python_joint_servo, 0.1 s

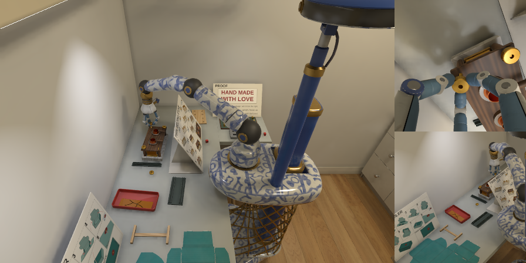R joints 39 64 11 47 -10 70 -150, 580 -360 120, 0 1 -100, -50 87 1, 20, tips 0 -17 146, 16 9 145, -15 9 145. Torso joints 577. Base. Camera 308 827 993, -1 -78 -62, -100 1 1
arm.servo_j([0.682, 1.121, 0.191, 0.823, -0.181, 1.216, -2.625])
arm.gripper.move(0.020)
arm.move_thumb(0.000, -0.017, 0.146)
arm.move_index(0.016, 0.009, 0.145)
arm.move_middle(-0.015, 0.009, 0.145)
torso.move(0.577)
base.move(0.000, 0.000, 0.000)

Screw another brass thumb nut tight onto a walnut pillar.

arm.servo_j([0.683, 1.129, 0.191, 0.838, -0.183, 1.192, -2.622])
arm.gripper.move(0.005)
arm.move_thumb(0.000, -0.011, 0.143)
arm.move_index(0.007, 0.004, 0.141)
arm.move_middle(-0.007, 0.004, 0.141)
